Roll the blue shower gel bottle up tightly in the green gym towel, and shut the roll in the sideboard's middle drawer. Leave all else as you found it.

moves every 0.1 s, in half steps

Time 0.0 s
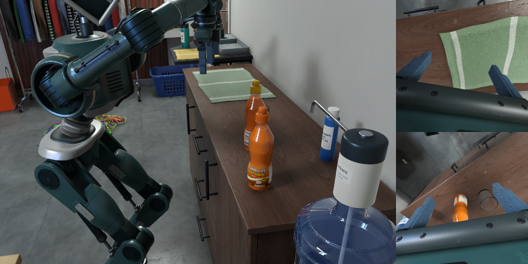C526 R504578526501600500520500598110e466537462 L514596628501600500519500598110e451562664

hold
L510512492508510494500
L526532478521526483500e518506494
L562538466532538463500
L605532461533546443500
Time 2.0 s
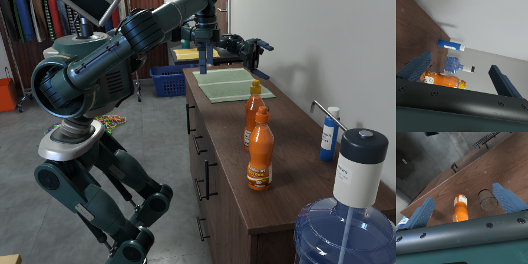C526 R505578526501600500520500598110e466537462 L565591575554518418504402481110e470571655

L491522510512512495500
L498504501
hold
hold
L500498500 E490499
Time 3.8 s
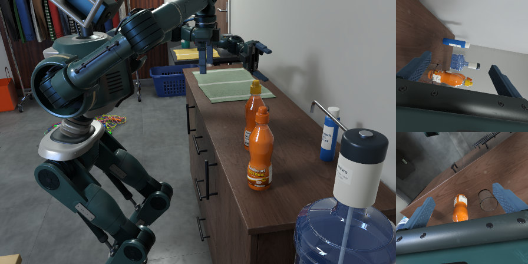C526 R504578526501600500520500598110e466537462 L564594576550521416501403476110e470571656

B502508514
B504516527
B507523539
B508528549
B509532556
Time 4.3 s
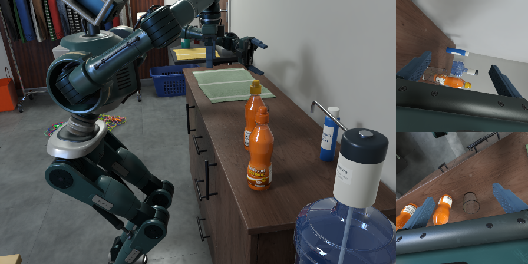C526 R509578545501600500509500600110e478537478 L563594602559521422503403476110e461571671

B509534558
B509534557
B508531553
B507526546
B505520535
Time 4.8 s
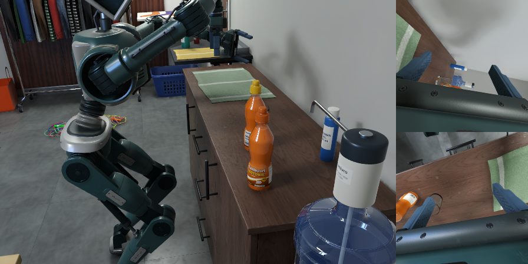C526 R513578583501600500489500599110e496537510 L554594649573521435508403477110e440571696

B503512522
hold
hold
hold
hold
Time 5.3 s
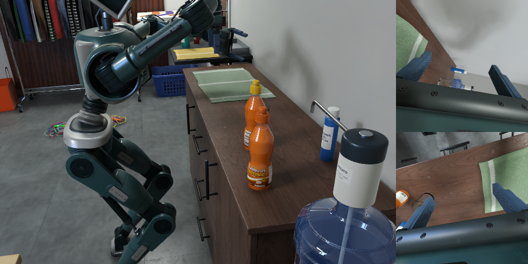C526 R512578589501600500485500599110e498537517 L551593657576521438509403478110e436571700

hold
hold
R505500493
R533502458499502494500
R561504420500504490500
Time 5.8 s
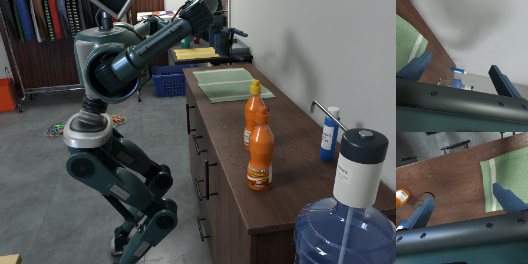C526 R515578587503600500485500599110e498537514 L551594658576521438509403478110e436571700

R576506398500504488500
R576508398498502490500
R574508400498500490500e493512426
R574510398498500490500e489512428
R572512396498502490500
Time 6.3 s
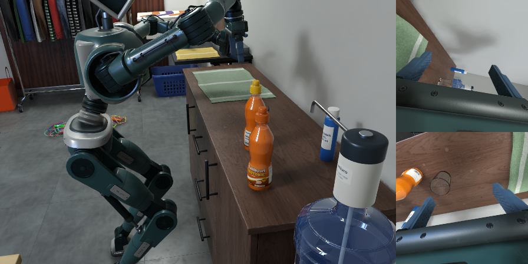C526 R535580560513599499487503599110e498541493 L551594657576521438509403478110e436571700

R572514398498500490500
R572516400498500490500
R572516400500500490500
R570518397499500492500
R570520397500500490500e486522455
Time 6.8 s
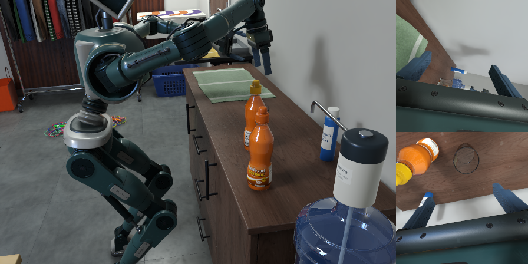C526 R552584535520598498488504599110e495548478 L551594657576521438509403478110e436571700

R570522397498500490500e487518464
R570524397500500490500e489520468
R570528399500502488500
R568530399500506486500
R567534403502508484500
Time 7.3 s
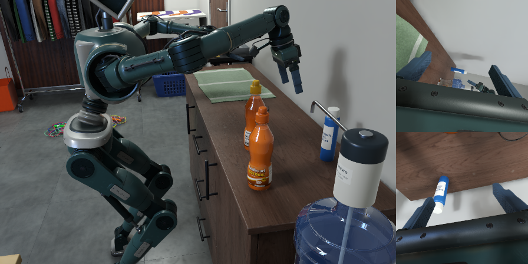C526 R572591505531595497490506599110e492554469 L551594657576521438509403478110e436571700

R567542405505512479500
R564558412508520463500
R553566427509526451500
R530544460507518465500
R510516489
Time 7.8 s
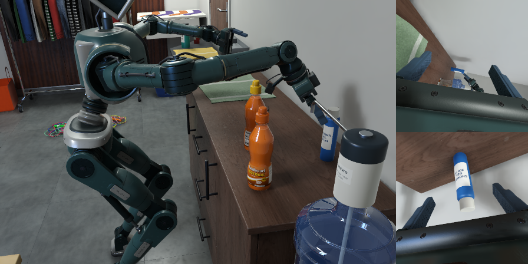C526 R587604485556583496507501600110e486564459 L551593657576521438509403478110e436571700

hold
hold
R528532502500502498460
R552562504500502498460
R556574502500502500460
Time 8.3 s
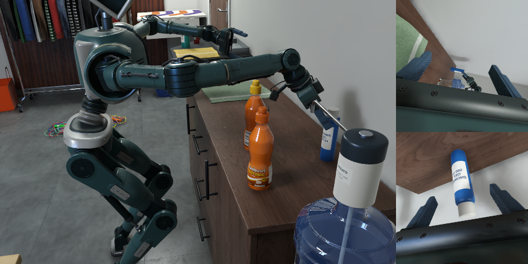C526 R592611485557582496508500600096e490567462 L551594657576521438509403478110e436571700

R545560499500502500460
R531540499500500500460
R518526499500500500460
R508512499
hold
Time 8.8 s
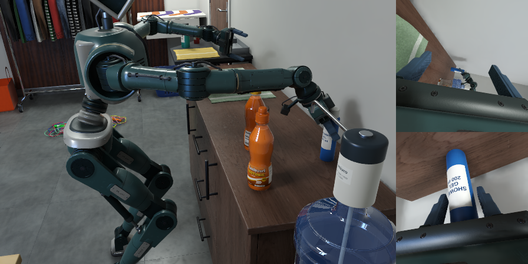C526 R600621485557582495508500600051e496571468 L551593657576521438509403478110e436571700

hold
hold
hold
R500496500502500498496
R499474506509510497500
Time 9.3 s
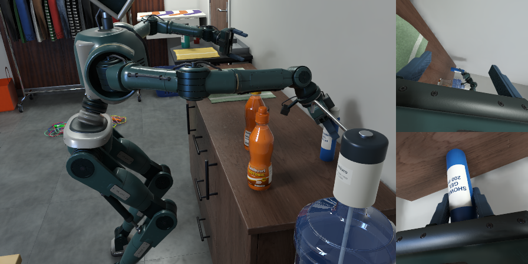C526 R600621485557582495508500600041e495572468 L551594657576521438509403478110e436571700

R499446518517520494500
R495428550532534489500e493468495
R488430577543546484500
R483442599547548483500
R478454608549544483500
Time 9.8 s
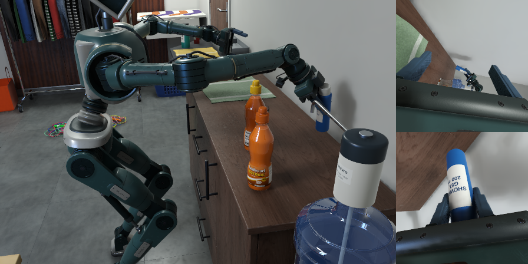C526 R597605500565576500537469588041e494565467 L551594657576521438509403478110e436571700

R473468611549540485500
R469478613548540487500
R465488614552540490500
R463496612554540492500
R458504605555542494500
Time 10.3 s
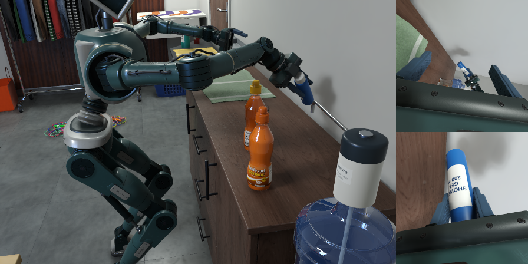C526 R588601532575566508558429541041e496565471 L551594657576521438509403478110e436571700

R454512604557542496500e522514532
R451520600561544501500e523518536
R447526595562546503500e523526538
R444532593564548506500
R440536588566550506500
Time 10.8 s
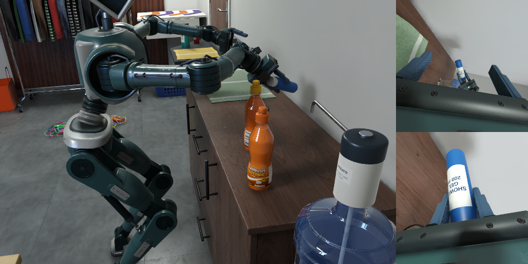C526 R575606556578562511563425481041e502572481 L551594657576521438509403478110e436571700

R435540585570552506500
R431544583571554509500
R427546582573556509500
R425546582575556509500
R423542581578556508500
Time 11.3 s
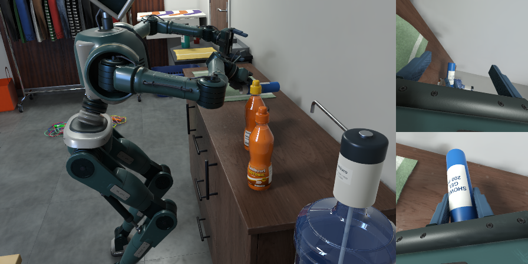C526 R555619580579560513536471411041e507589496 L551594657576521438509403478110e436571700

R428534576576552505500e500554569
R452520547550534503500e500522542
R483506518e502498514
R500502500504502501500
hold
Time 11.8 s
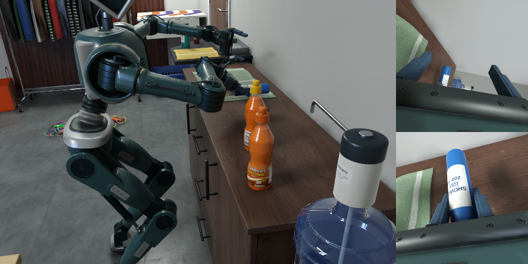C526 R547623588581557515518500402041e507596505 L551594657576521438509403478110e436571700

R500498498
hold
B500502500
B500507500
B500513500
B500519500
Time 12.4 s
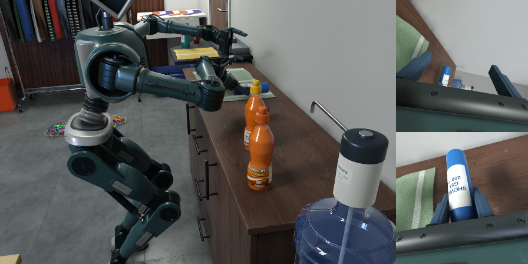C526 R547623592581557515518500402041e506596508 L551594661576521438509403478110e435571702

B500524500
B500528500
B500532500
B500534501
B501536501
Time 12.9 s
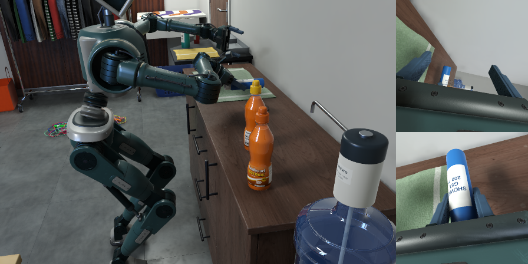C526 R544623608581557515518500402041e504596523 L548594677576521438509403478110e433571717

B501537500
B500537500
B500536500
B500535501
B500533500
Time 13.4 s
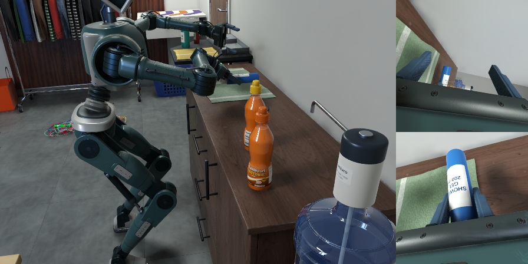C526 R541623627581557515518500402041e501596542 L545594696576521438509403478110e430571737

B500530500
B500526500
B500522501
B500517500
B501511500
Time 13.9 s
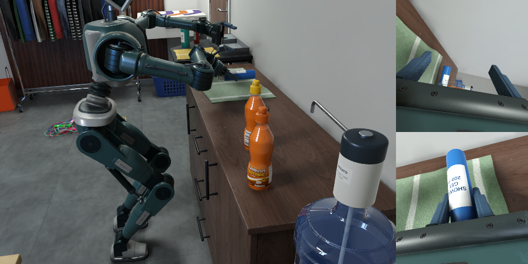C526 R540623639581557515518500402040e499596555 L544594708576521438509403478110e428571750

B501505500
hold
hold
hold
hold
R498504500 L499504496497498504460
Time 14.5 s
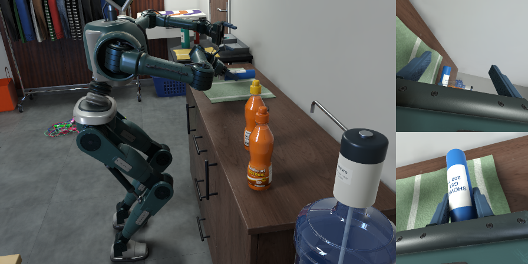C526 R540623640581557515518500402040e500596556 L544594709576521438509403478110e428571751

R496530501e502494500 L492524471481482519460
R493558503e503488505 L484546445464464535460
R494566501e503488507 L477550436454454537467
R494556501e503490509 L476540444450452535500
R496542501e503492509 L483534455450452537500
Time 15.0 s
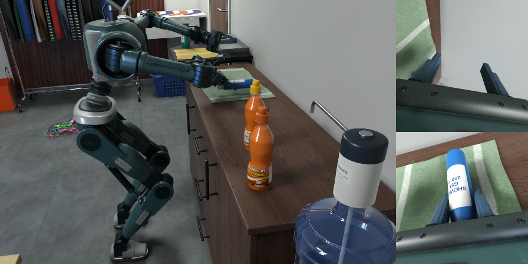C526 R539636640581557515518500402040e500594558 L540603697586525456535408515071e426570751

R498528500e501496506 L491526464450454539500
R500514498 L502522472449458541500
L510522477449460545500
L519520483452462549500
L526518486454462552500
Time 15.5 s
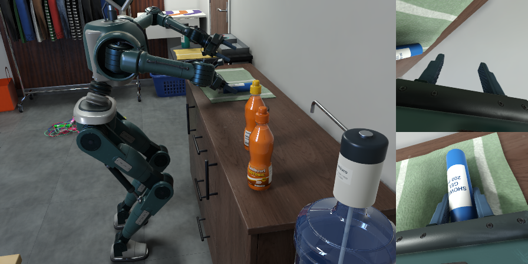C526 R538639640581556515518500402040e500593558 L541609689586544474549445568065e436565748

L534514489458462552500
L538514490462462551500e564460455
L547510487464458551500e569468448
L551510482466452551500
L557504474469446546500
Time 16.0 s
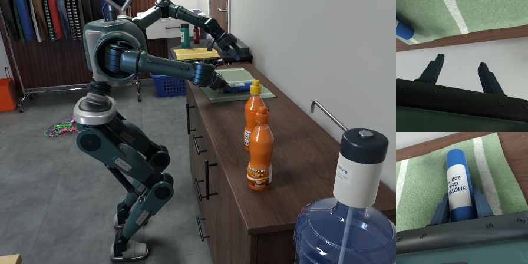C526 R538639640581556515518500402040e500593558 L552612686567572483530495595065e454555735

L557502470474446540500
L536502477484464524500
L514500490
hold
L501498504500500500500
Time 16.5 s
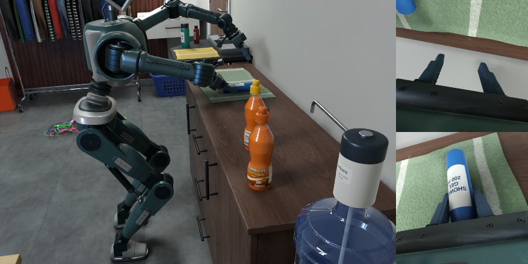C526 R538639640581556515518500402040e500593558 L560612682556582489504511599065e465554724

L500500500
hold
R500504500500500502525
hold
hold
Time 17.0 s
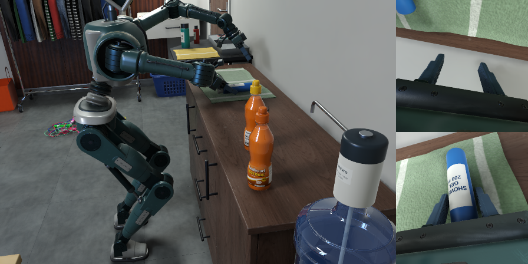C526 R538639640581557515518500402050e500593558 L560612682555583489504511599065e465554724

hold
hold
hold
R496498499 L503502494
R477472494 L515506456504498499500
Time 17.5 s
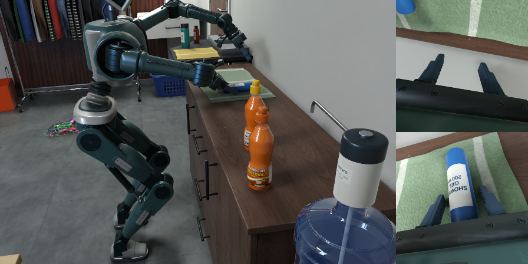C526 R538639640581557515518500402065e500593558 L560612681556582489504511599065e465555723

R453446489499500504500 L526512413508498499500e548488426
R444440471498500512500 L531514387510498500500e558490402
R443456449499500522500 L533514388510496500500e553500395
R447476423498502536500 L533516388510496500500e550512388
R450494405499502548500 L533516388508498499500e542520387
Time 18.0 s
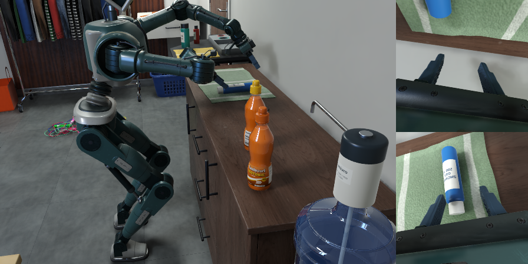C526 R526628632574566515518502402065e500587548 L567616658556583497501503600065e478554699

R457512408499500548500 L533514388508498499500e535530380
R463526424498500540500 L531516389508496499500e526540372
R479546454498502524500 L528522397508498499500e515550373
R491560482 L522530412508498499500
R498558498500500502500 L507548438
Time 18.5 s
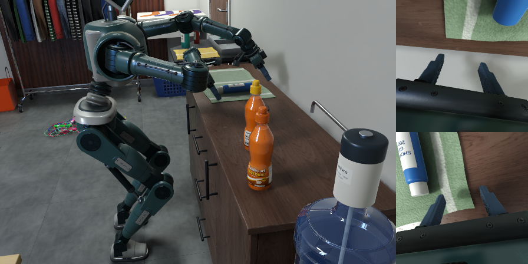C526 R517637614549586513516506401065e494589531 L575622628555583505499495600065e483566667

R500542500 L496564463
R500522500 L488572484500500498500
R500514500500500502500 L485574494
L492564499
L498546500
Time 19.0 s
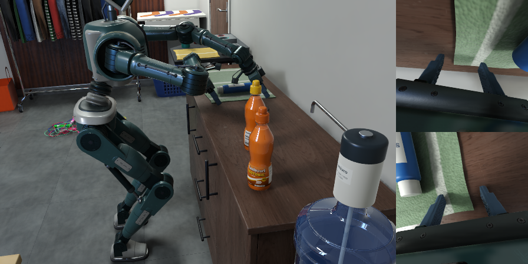C526 R517641614549586513516505401066e494591532 L573639622556583506498494600065e483576662

L500524500
hold
L500514500
hold
R500514502502500502460 L500514502502500502460
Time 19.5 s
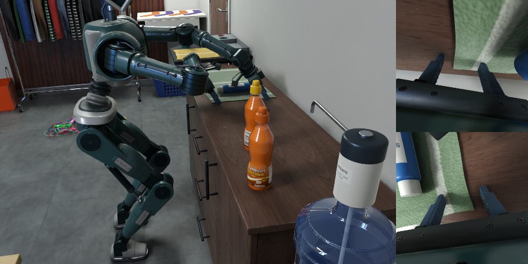C526 R517641614550586513516505401066e494591532 L573640622557582505498495600065e483577662

R499514506501500504460 L499514508502500502460
R498512514501500504460 L498512516504500503460
R497512522502498502460 L498512524504498503460
R497510520502498502490 L498512526504498503460
R498510516502500502490 L497510522502500502490
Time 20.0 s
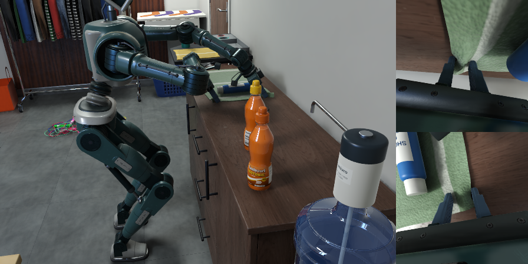C526 R517641617549586514516506402036e495592534 L572640625557582506498493600024e484576665

R497510518500500502490 L497510520499500504490
R497508518498500502490e509496520 L497510520499498504490
R498508516497500504490 L497510520502498502490
R498506514498500502490 L496508514500500502492
R499498508498500502492 L498500514497500504492
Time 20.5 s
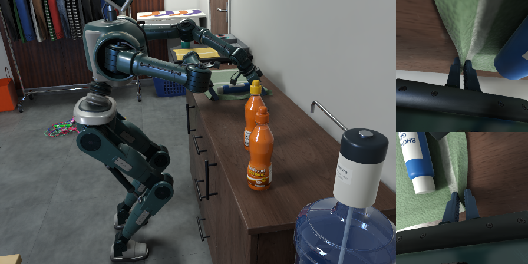C526 R516640621549586513516506401008e497591538 L572640629557582506498494600007e484574670

R499478508494500501494 L497480510493500503500
R498456512486500498500 L498458514488498500500
R497442522478498497500 L496444524478496499500
R495446534470498495500 L495446536470494499500
R495456546466500495500e520446608 L493454547466492499500
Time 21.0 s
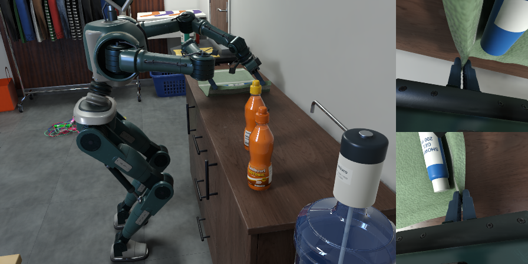C526 R515630625550586501517491402005e501584551 L571630634557582495496509600006e484567683

R492466553462500494490e512434621 L491466555464490498500
R491480557462500494500e497426627 L491480561462488498500
R489492561463500492500e484432631 L490492563460490496500e471508597
R489508561465500493500e470446629 L491510561464492497500
R491514557468500495500e464464614 L491516557468492495500
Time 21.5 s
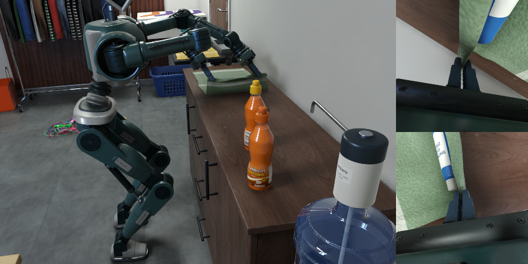C526 R513626640555579473515458410004e499567584 L569626649560575474488541590006e477566708

R492528549476500496500e465494594 L490532551476494496500
R494530540484500498500e474516565 L493532543484498498500
R494522523e484514536 L496522524
R499510508
hold
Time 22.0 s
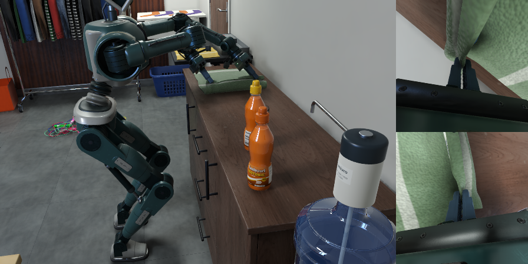C526 R511632649557574463514447416004e493568599 L567631658562570466487553584006e473572717

L500502500
R500500500
hold
R500500500498500500500
L500502500
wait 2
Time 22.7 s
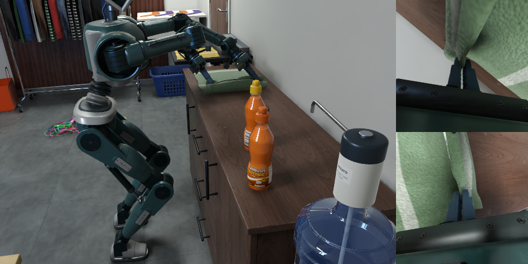C526 R511632649557574463514447416004e493568599 L567632658562570466487552584006e473572717

hold
R500502502500500500520 L499502504500500500540
R499500506 L498502510498500500540
R498482512502500500500 L494486525498500502540
R498462514506500501500 L490466537495498507540
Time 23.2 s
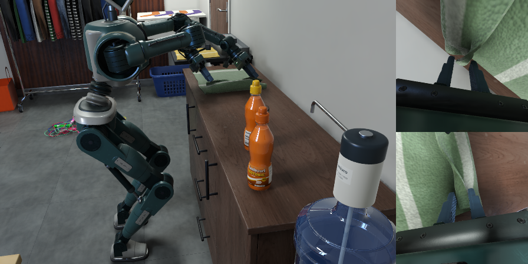C526 R511629651556574464514448416024e493568599 L566630662562571465486553583034e472572719

R497448504520498503500 L481446531483492518540
R500448486531492507500 L474438514471486530540
R509462465535476509500 L466444495463482541540
R518482448533460509500 L462460482458480548540
R526496439529446509500 L460484472453478554540e500508500
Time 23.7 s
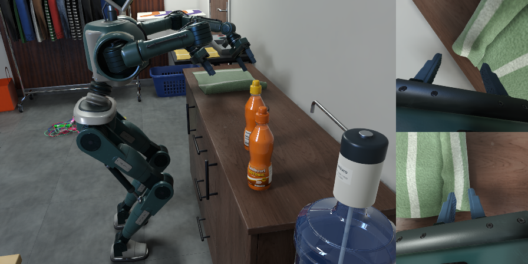C526 R513620645555583492531471409024e499561577 L559618663546575453459565564074e468570724

R528502437525438506500 L459498465451476555536
R529508440523438506500 L457502461449476557500
R536510447521442505500 L459500461449476557500
R550516461519446507500 L461498464451476555500
R565522474517452505500 L461498462451476555500e495530507
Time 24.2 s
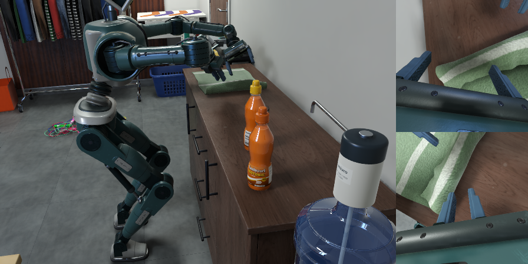C526 R522622631542583537575490435024e496568535 L548617654522565427418552522110e468577725

R579528486516458502500e481532453 L463502462449476557500e489552508
R588532495514460502500 L468508461449476557500e489576504
R591532500514462502500 L480530458449476555500e489596492
R585530499514466502500 L491546456454478552500e487608478
R555520500510478502500 L496538471471486534500e491578480
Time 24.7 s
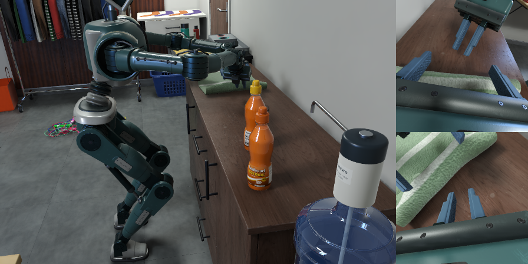C526 R546630628521577560594501466024e495578531 L541624642514533407401502485110e465597724

L500514490488494512500
hold
L500498500
hold
hold
L500498500
